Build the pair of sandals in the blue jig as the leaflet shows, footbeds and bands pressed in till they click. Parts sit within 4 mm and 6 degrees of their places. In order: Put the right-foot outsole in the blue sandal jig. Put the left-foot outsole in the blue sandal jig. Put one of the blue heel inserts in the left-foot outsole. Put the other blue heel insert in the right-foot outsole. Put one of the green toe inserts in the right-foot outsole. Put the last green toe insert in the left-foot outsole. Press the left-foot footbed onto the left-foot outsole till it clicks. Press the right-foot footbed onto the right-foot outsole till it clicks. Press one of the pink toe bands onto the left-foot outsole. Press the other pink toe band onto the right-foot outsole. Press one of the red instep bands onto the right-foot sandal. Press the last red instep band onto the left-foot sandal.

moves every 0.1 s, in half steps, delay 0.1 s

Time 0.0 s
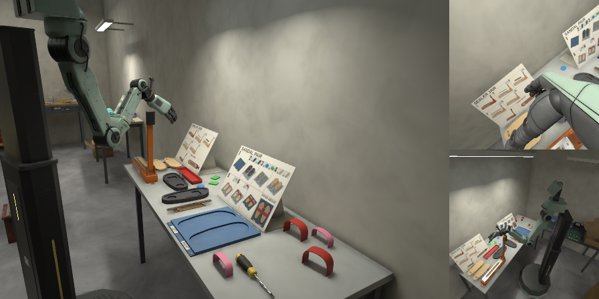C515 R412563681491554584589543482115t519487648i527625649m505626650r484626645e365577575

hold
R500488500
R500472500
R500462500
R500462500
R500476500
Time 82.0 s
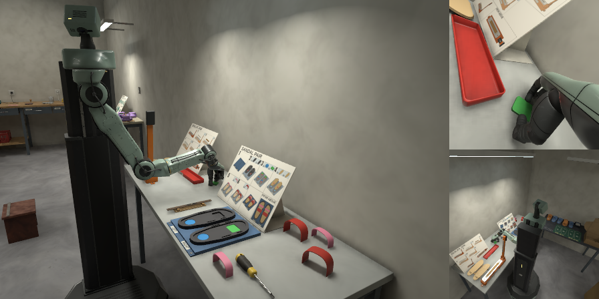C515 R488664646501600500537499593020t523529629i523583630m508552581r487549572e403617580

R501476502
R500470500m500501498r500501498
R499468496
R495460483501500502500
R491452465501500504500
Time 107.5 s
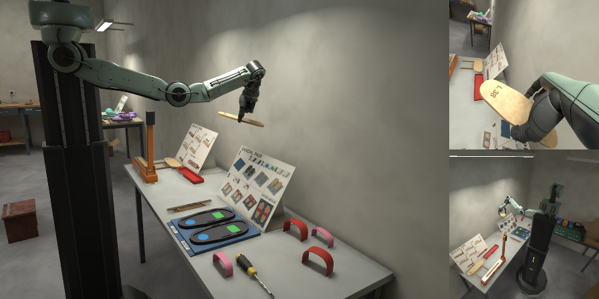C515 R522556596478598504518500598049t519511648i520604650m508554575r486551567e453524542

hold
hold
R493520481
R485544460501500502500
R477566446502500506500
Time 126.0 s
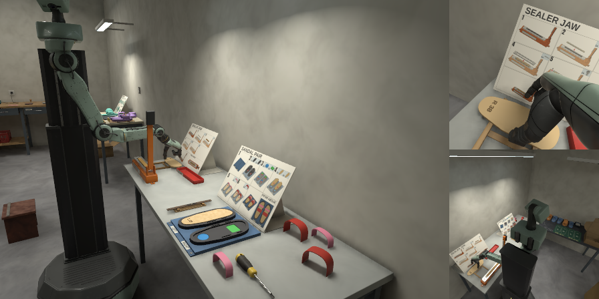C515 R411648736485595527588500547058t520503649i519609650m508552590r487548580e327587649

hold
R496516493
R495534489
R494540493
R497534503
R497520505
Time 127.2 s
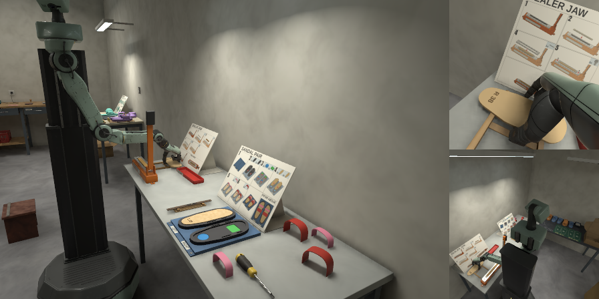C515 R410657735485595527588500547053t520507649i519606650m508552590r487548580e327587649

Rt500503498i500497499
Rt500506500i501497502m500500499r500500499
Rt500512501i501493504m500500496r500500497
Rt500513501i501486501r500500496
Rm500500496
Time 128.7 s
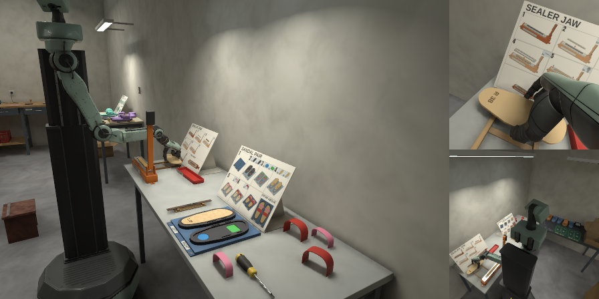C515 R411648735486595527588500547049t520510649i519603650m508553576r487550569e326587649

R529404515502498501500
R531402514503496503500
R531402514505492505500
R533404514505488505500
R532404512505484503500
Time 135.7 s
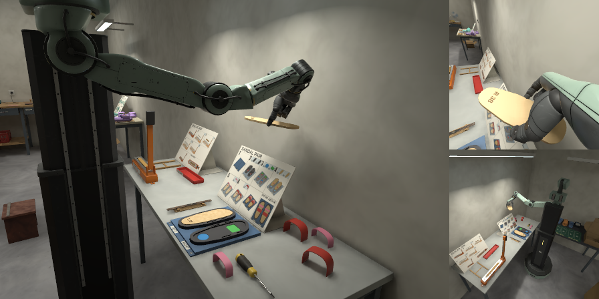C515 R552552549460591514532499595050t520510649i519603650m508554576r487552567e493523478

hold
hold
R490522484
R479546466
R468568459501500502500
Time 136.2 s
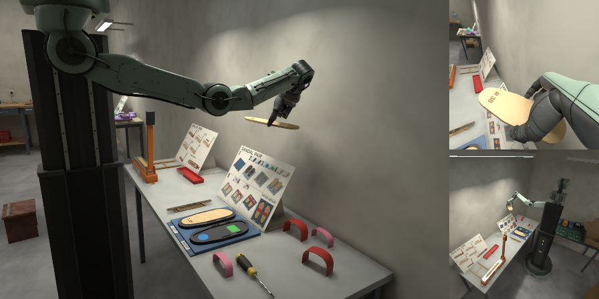C515 R551554547460591514531499595050t520510649i519603650m508554576r487552567e492526477

R457578458
R451586457501500504500
R450586460501498504500
R450584460501492502500
R449582458500486500500
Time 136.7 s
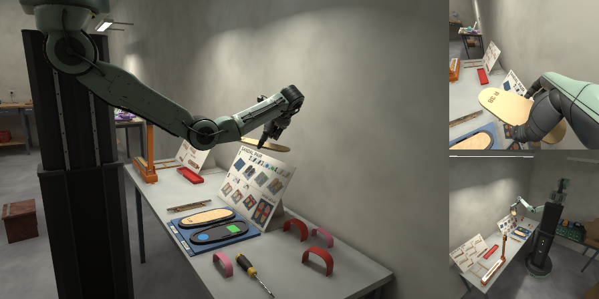C515 R540575536459590515532499595050t520510649i519603650m508554576r487552567e481552468

R451582457498478499500
R451582457497470497500
R454582459499466496500
R454584459499464496500
R456586460499464496500
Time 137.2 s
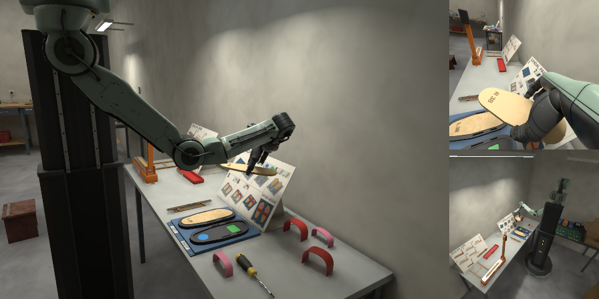C515 R526598524460591505509499600050t520510649i519603650m508554576r487552567e471565463

R456586460501464496500
R457586462501464496500
R457586464499464496500
R457588464501464496500
R459588463502466493500
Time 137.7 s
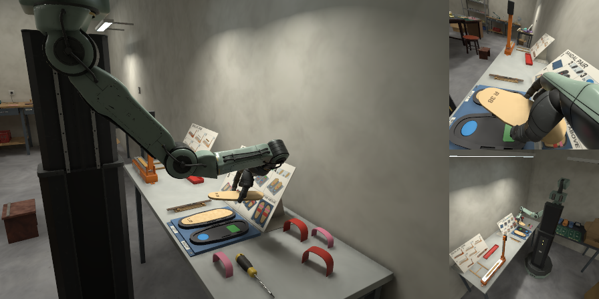C515 R513625511465593491471499596050t520510649i519603650m508554576r487552567e465571460

R459588463502472493500
R462584465502478493500
R469570471501488496500
R480550480499496498500
R489526490
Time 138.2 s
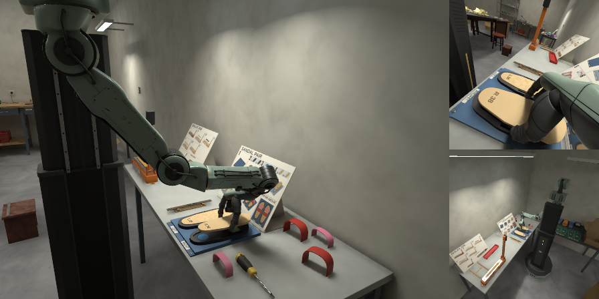C515 R503648502472595486452498588050t520510649i519603650m508554576r487552567e459575458

R498508499
hold
hold
R491498506499500498500
R483500513497500497500
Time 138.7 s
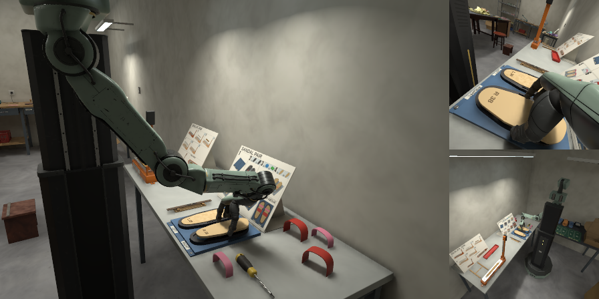C515 R502650502472595486452499588050t520510649i519603650m508554576r487552567e458576458

R485508512497500497500
R490512509t500510500i501490500
Rt500503500i500496500
R500502500t500499500i500501500
hold
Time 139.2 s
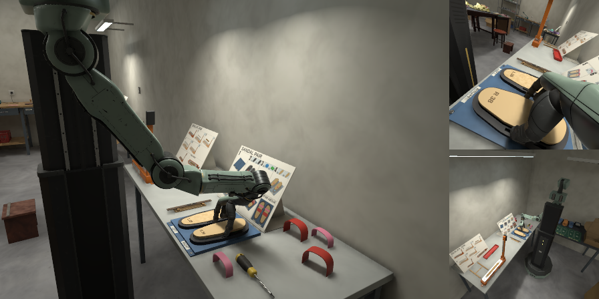C515 R499652504474595485452501588051t520509649i519603650m508554576r487552567e456577459

Ri500501500
Rt500499500i500501500
Rt500497500i500503500
Rt500494500i500505500m500499504r500498504
Rt500496500i500504500m500498508r500497507
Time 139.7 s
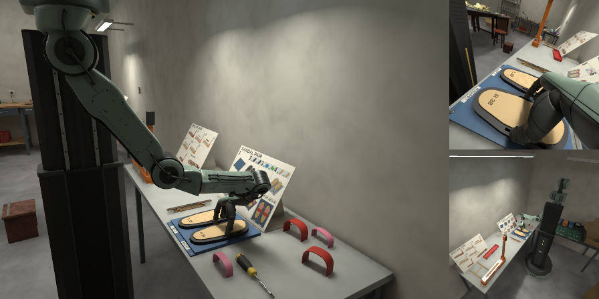C515 R499652504474595485452501588055t520507649i519607650m508554576r487552567e456577459

Ri500501500m500498509r500497509
Rm500499508r500499507
Rm500500506r500499505
Rr500500503
Rr500500502
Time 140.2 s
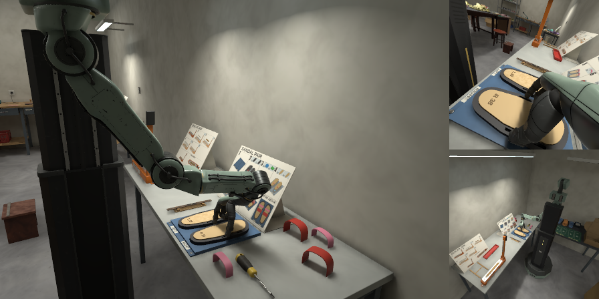C515 R499652504474595485452501588058t520503649i519609650m508552588r487548578e456577459

Rm500500501
hold
R500492500
R500486500t500502500i500498500
R498490501t500506500i500495500
Rt500508499i500492498
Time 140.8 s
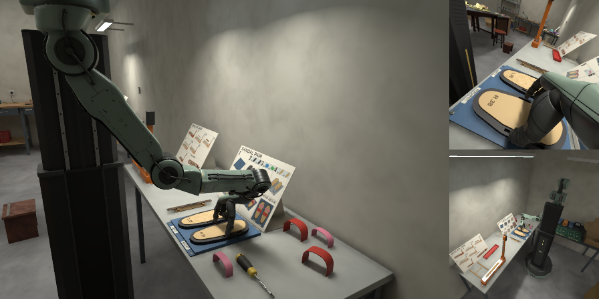C515 R500650504474595485452501588057t520504649i519608650m508552589r487549579e455578459

Rt500510493i500490492
Rt501511485i501490487
Rt502510482i502491483
Rt501504490i501497492
Rt501504494i501497494
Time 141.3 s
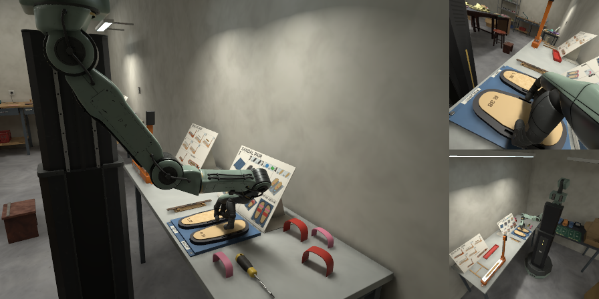C515 R499650504474595485452501588032t521521632i521591633m508552589r487549579e455578459

Rt501505497i500500501
Rt501507497i500497501m500500498r500500498
Rt500501499i500498498m500500501r500500501
Rt499498502i500498498m500501500r500500501
R499502498t500501499i501495496m500500498r500500498
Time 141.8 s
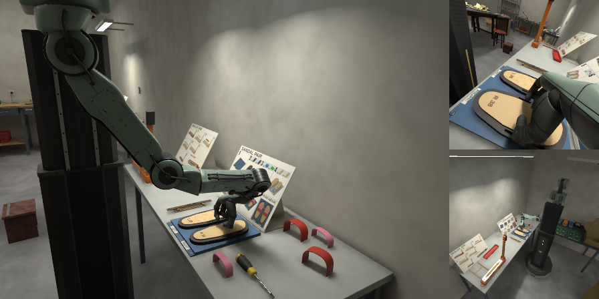C515 R499650504474595485452501588025t522526628i522588631m508552589r487549579e455578459

R493516496502500499500t500499500i500500499m500500501r500499500
R485532492i500501500m500500501r500500501
R485534492r500500502
R493528496
R498524499
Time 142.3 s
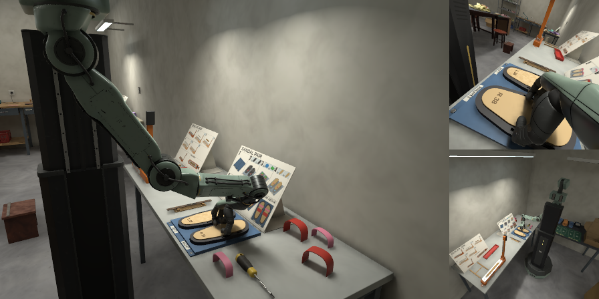C515 R497656503473595486452500588027t522525628i522588630m508553589r487548580e454579458

R498528499
R495534497500500500500
R493540498i499500502
R493540498t498501502i499499502
R493536498t498503502i499497502m500500497r500500497
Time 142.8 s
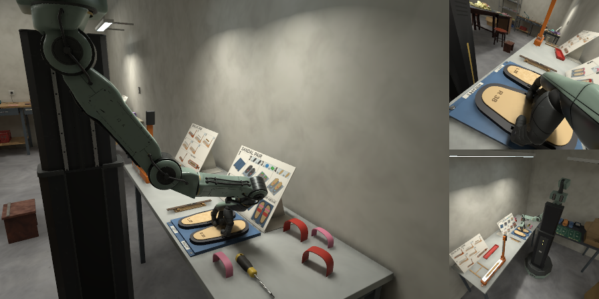C515 R497657503475596486451501587026t524525626i523588628m508553589r487548580e455578458

R495518497t498506501i499494501m500500496r500500496
R498500499t498506501
R498482501m500500496r500500496
R499470502t499502500m500500496
R498474501t499494501i499505501m500500505r500500504
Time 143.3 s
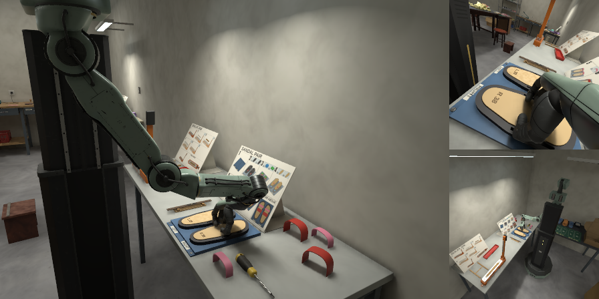C515 R497654503474596486452500588018t522531627i523582629m508553583r487549574e453580457

hold
Rt500495501i499505501
hold
hold
hold
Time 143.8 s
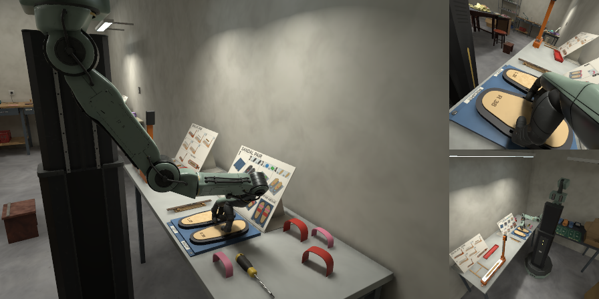C515 R497652503474595486452500588027t522525629i522588630m508553590r487548579e453580457

R499500498
R501502498498500499500
hold
R500500500500500500500
hold
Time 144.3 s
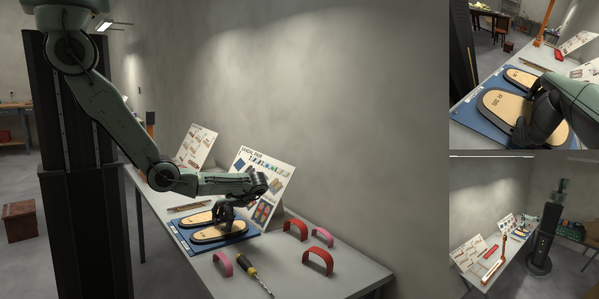C515 R497653502474595485452501588027t522524629i522588630m508553590r487548579e453579457

Rt500499500i500501500
R504480501t499495505i499504505
R513452503500502500500t495492511i498504509
R528430503497512505500t496491515i498509515
R538420502495522512500t499492514i499509515
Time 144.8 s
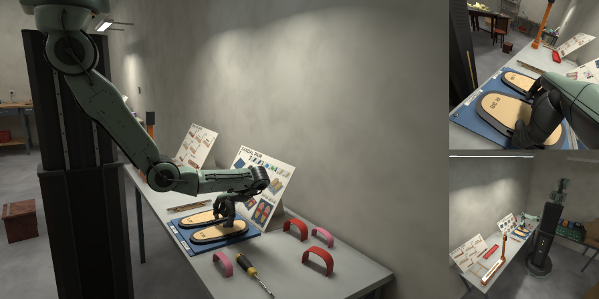C515 R500643503473595485456501590038t519517639i520595640m508553590r487548579e454579457

R542424501494528516500t503491509i500512510
R537438500495530518500t503488505i500510504
R533450499495532518500t502488501i500510500
R529456499496534518500t500489500i500510500
R524460498498536515500t499490500i500510500
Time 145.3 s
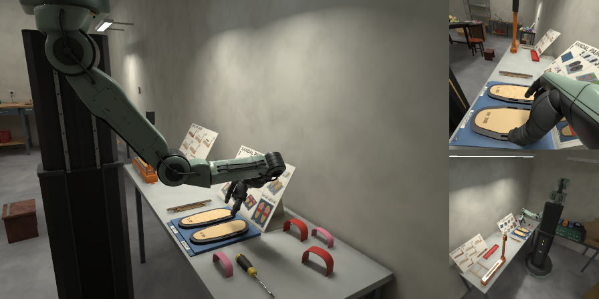C515 R509627503456589490480501598061t521502649i520611650m508553590r487548579e461574456

R526462497499536513500t498493500
R524466496501534512500
R524466496501536512500
R524466496501536512500
R523466494503536512500
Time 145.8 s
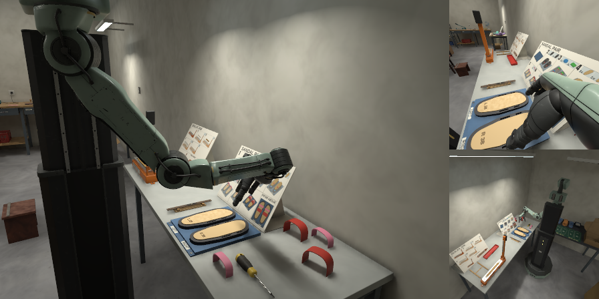C515 R515616503445583508515501599074t519493649i519620650m508553590r487548579e463574451

R521468494503536510500
R521468494503536510500
R523468494505534509500
R523468494506534509500
R523466494506536509500
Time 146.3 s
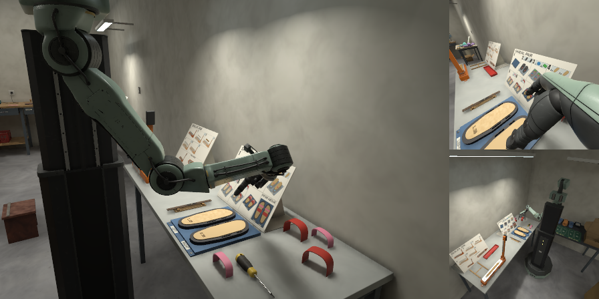C515 R522607502444577530547500588074t519493649i519619650m508553590r487548579e459577446

R523466492506538507500
R523468492503536505500
R525468491503536503500
R525468491502538501500
R525468491502538501500
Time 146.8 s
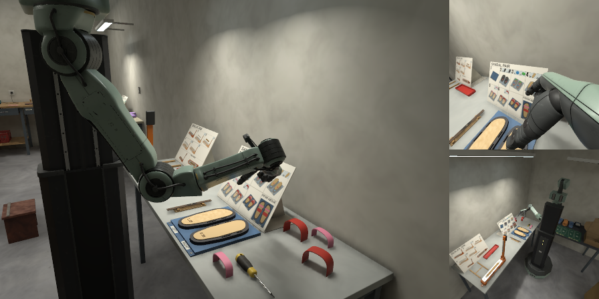C515 R529597501455573552575500566074t519493649i519619650m508553590r487548579e453581443

R524468489502538499500
R526468489500538500500
R526472489500536500500
R526474489500536500500
R522478490500532500500
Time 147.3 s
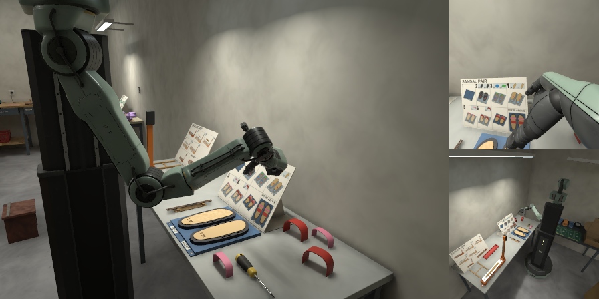C515 R538589498476572565594500535074t519493649i520619650m508553590r487548579e446584442

R517482493499524498500
R510490497499514498500
R504496499
hold
hold
hold
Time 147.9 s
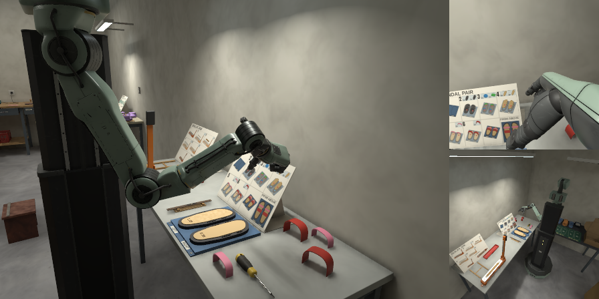C515 R541585497487572568598500519074t519493649i520619650m508553590r487548579e443586443

R500504500
R500512500e500512500
R500522500e500524500
R500532500e500534500
R500540500e500538500
R498550501e496542499
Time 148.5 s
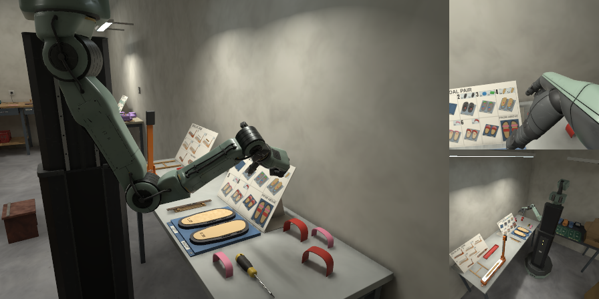C515 R541592497487572568598500520074t519493649i520619650m508553590r487548579e443593443

R498548501e496542499
R500540500e500540500
R502536499e502540499
R499538498e502540499
R499542498e500540500
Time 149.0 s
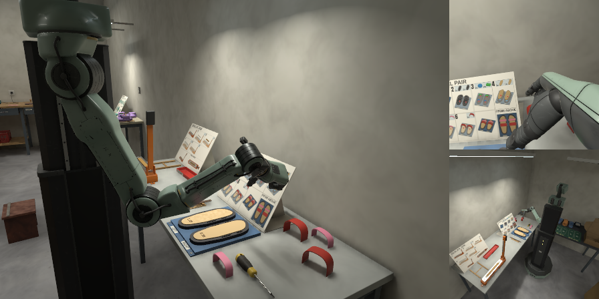C515 R541603497486572568598500520074t519493649i520619650m508553590r487548579e443602443

R500538500e500540500
R500538500e500540500
R500542500e500540500
R500540500e500540500
R500538500e500540500
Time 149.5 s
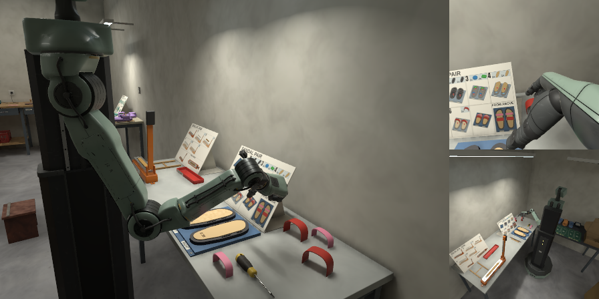C515 R541614497487572568598500520074t519493649i520619650m508553590r487548579e443613442

R500538500e500540500
R500540500e500540500
R500538500e500540500
R500538500e500540500
R500540500e500540500
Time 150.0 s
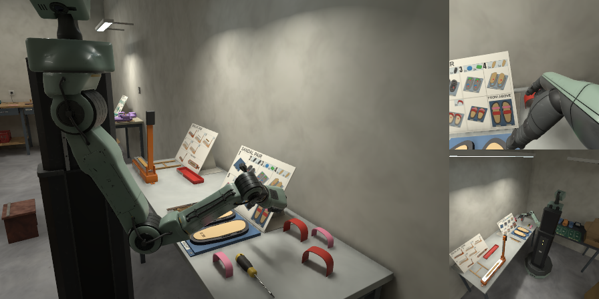C515 R541625497487572568598500520074t519493649i520619650m508553590r487548579e443624443

R500540500e500540500
R498538501e500540500
R498534501e502540499
R500526500e506536500
R500514500e504520501
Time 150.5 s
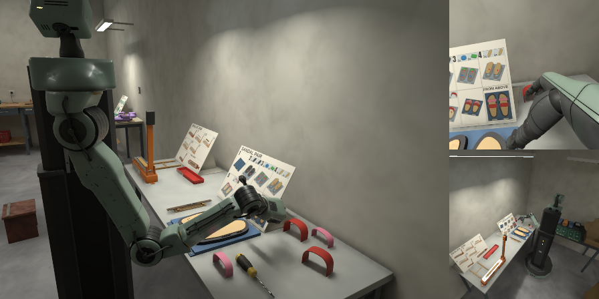C515 R541637497487572568598500520074t519493649i520619650m508553590r487548579e443637443

R500504500
hold
hold
hold
R520488490500504500500
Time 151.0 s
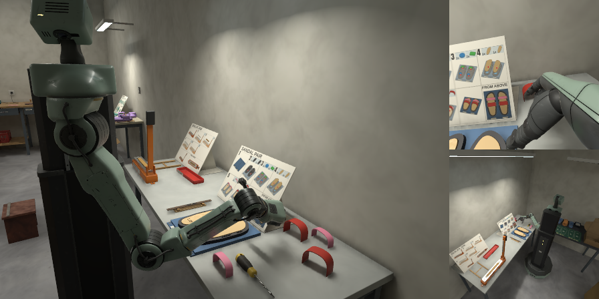C515 R541638497487572568598500520074t519493649i520619650m508553590r487548579e443638443

R543474482498512501500
R549472481498522501500
R545476484498530499500
R540480487496534499500
R534482489498536499500
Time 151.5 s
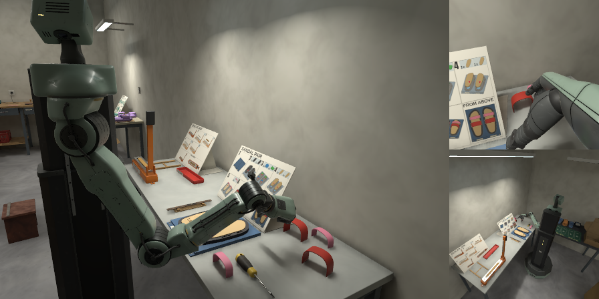C515 R554631493501574568600500498074t519493649i520619650m508553590r487548579e449635444

R534488489500538500500
R535490491500536500500
R535492493499536498500
R536496494499536498500
R536500494499536498500
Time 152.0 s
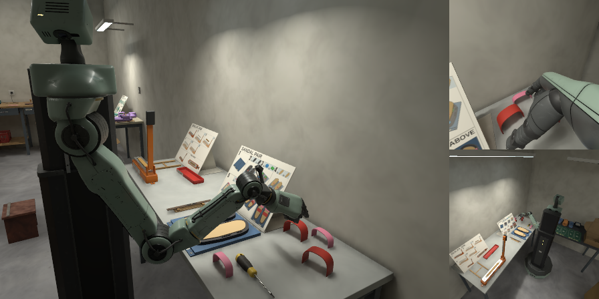C515 R564629490522574564594501467074t519493649i520619650m508553590r487548579e449635447

R538502494500536500500
R538504496498536501500
R537506500494536502500
R534510503493534504500
R533510506493530504500
